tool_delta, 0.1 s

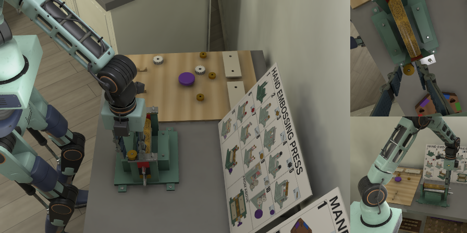R -146 892 650, 0 100 0, 99 0 -11, 36. Base. Camera 1046, -3 76 65, 100 3 0

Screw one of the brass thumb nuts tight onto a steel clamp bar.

R500500500500500459477 B500500500
